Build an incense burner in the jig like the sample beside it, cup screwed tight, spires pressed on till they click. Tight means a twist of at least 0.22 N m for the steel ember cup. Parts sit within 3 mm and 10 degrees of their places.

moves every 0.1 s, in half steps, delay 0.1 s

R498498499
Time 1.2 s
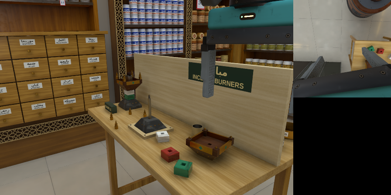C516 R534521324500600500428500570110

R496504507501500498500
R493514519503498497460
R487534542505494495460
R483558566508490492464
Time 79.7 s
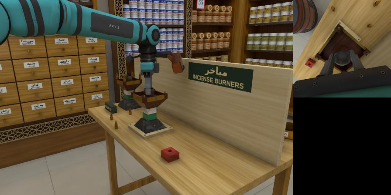C516 R500553469500600500513500599046

hold
R498494499
R498482499
R496466501500498500500
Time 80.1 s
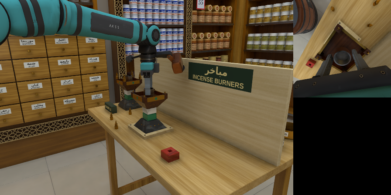C516 R500553469500600500515500599056

R488446513500492494500
R475432533497486487477
R453444562496478482500
R435470588497474479500
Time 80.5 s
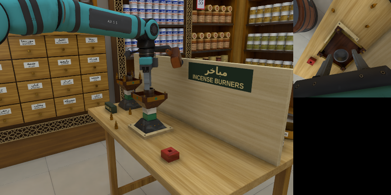C516 R498547471502600500511500599052

R427508603500472477500
R426538609502470476500
R431564604505468474500
R435582599507466473500
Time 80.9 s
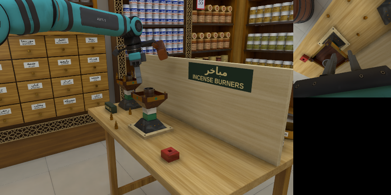C516 R488546486515599500497501600033

R441594590509466473500
R443602584509464473500
R448602581511464474500
R454600581511466474500
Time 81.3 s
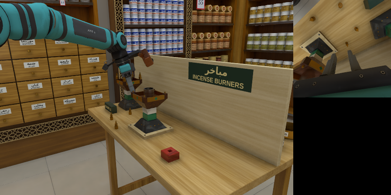C516 R479560501528596507479499598033

R466586574510470478500
R476572566507476481500
R489554551506482487500
R495542534503488490500
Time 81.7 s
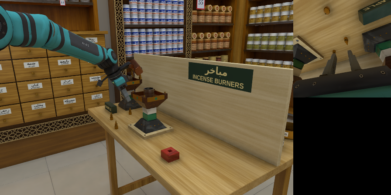C516 R472575515539590517461499592033

R501530521502492494500
R501520511501494496500
hold
hold
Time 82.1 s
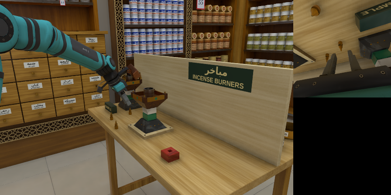C516 R472580519542589520457500590033

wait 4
R501498496
hold
hold
hold
R503506497
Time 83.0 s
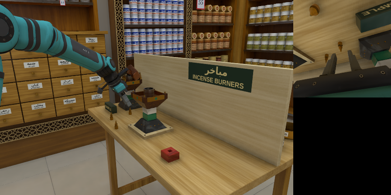C516 R472581519542589520456500590033

R507518498
R513530497
R515538500
R513538499
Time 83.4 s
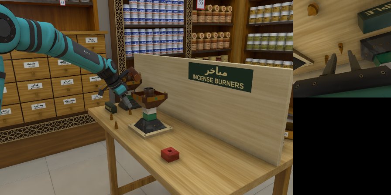C516 R473584519542589520456500590033

R508532500
R504522499
R502514499502502501500
hold
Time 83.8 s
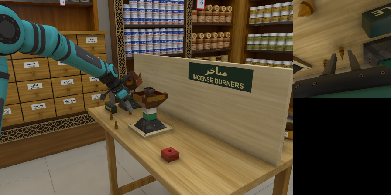C516 R475590519542589520456500590033

hold
hold
R501498498501500498467
hold
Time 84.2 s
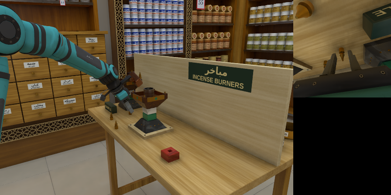C516 R475591519542588521457499590029

hold
hold
R501494498
R501482498
R501468498
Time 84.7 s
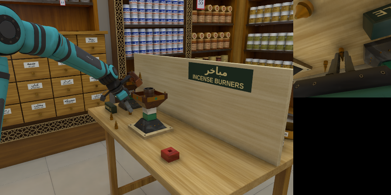C516 R475591519542588521457500590013

R501456496
R499454496
R501460498
R501470498
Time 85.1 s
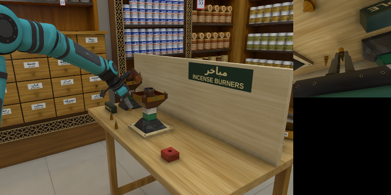C516 R475584519542588521457500590013

R501480498
hold
hold
hold
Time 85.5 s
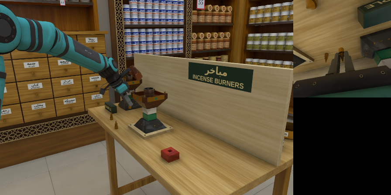C516 R475582519542588521457500590013

hold
R503484495500496500500
R509470490502492501500
R526452472503486503500
R546438450505482503500
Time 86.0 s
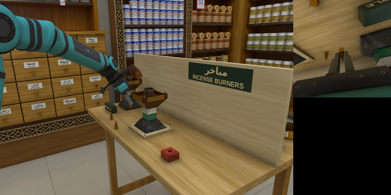C516 R476579518541588522454499589013

R562426429506476502500
R569418417506472502500
R568410415504470501500
R566404416504470501500
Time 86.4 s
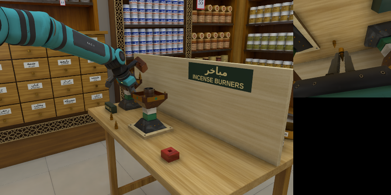C516 R485569508537588529443496582013

R559392425502472501500
R555384434502474501500
R553384440499476498500
R555394442497480497500
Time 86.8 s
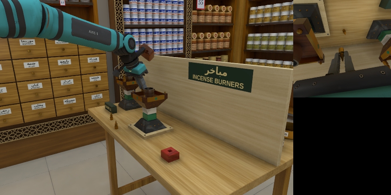C516 R495552497531588536431495573013

R554420446495482497500
R550450451495486497500
R536486464495488497500
R522508479
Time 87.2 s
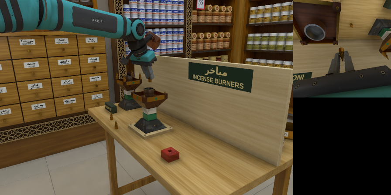C516 R503541489529588536424498566013

R507520489
R501518496
hold
R499504498
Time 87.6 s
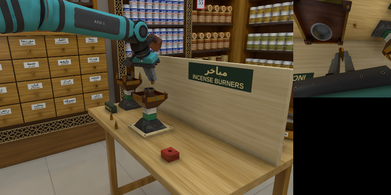C516 R505544487529588536423500564013

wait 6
R498498499
hold
hold
R496506499
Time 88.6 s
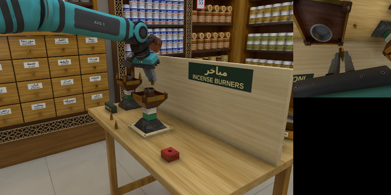C516 R505544487529589536423500564013

R496512499
R496518499
R499518498
R499518498
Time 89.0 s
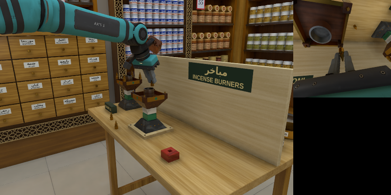C516 R504546487529589536423500564013

R501518498
R500520500
R501522502
R501524502
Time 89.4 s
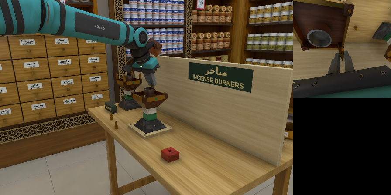C516 R504548487530588536423500564013

R501526502498500499500
R501528502
R501526502
R499518502
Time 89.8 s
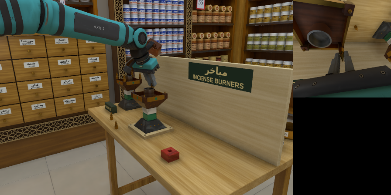C516 R504549487531588537423500564013

R498508499
R498500499
R497494497
hold
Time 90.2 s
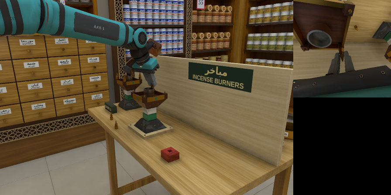C516 R504549487530588537423500564013

hold
hold
R497494497500500500515
hold
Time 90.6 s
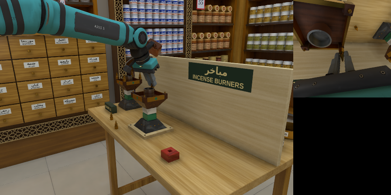C516 R504549487530588536423500564026

hold
hold
R500494500
R498484499
R498468501
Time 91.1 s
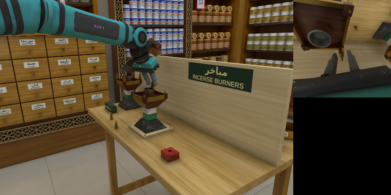C516 R504548487530588536423500564028

R492444514502502499500
R484430531505506497505
R468448560505512495500
R454486581506516493500
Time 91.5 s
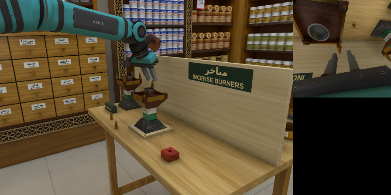C516 R503542489531588536424500565032

R452542578506518493500
R457586563504520493500
R464614544504520493500
R468626535503522495500
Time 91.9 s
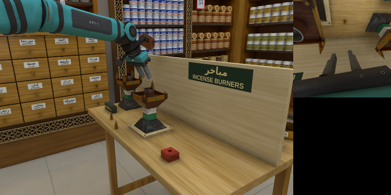C516 R497544500537586535430501572033

R473628530503520495500
R480624528503518497500
R487608519503514497500
R493590511504510499500
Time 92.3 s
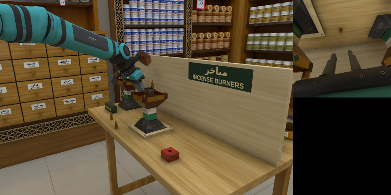C516 R493565506544584532439502579033

R501570504504508499500
R502552501
R504534501
R502522499
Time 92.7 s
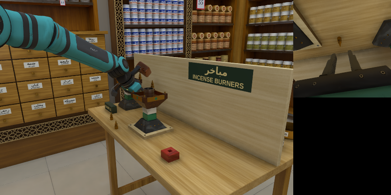C516 R492578508546583531443500582033

R502510499
hold
hold
hold
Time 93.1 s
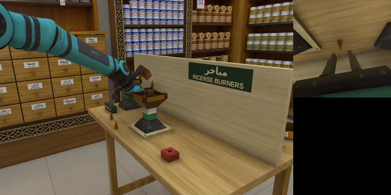C516 R492581508546583531443500582033

R504508499
R506518500
R512532501502502501500
R514540502
R512538503
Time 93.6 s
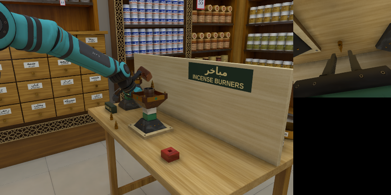C516 R493583508546583531443500582033

R508532502
R504524501
R504516501
R502508499
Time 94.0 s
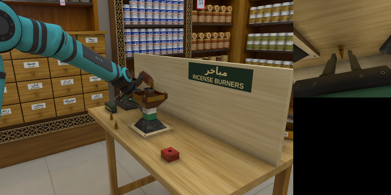C516 R495589509546583532444500583033

hold
hold
R499496498501500498467
hold
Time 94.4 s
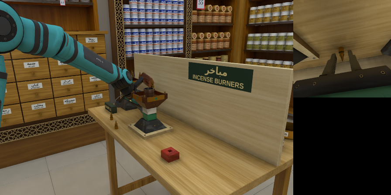C516 R495591509546583532444500583033

hold
hold
R501490498
R501476498
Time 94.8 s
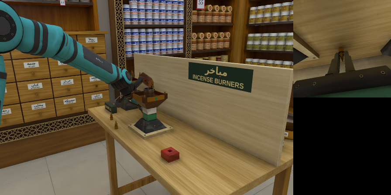C516 R495591509547583532444500583014

R501462498
R501454498
R501456498
R501464498
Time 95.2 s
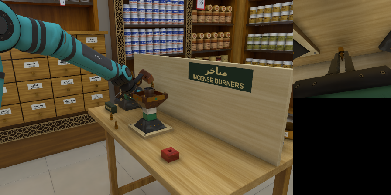C516 R495585509547583532444500583014

R499474498
hold
hold
hold
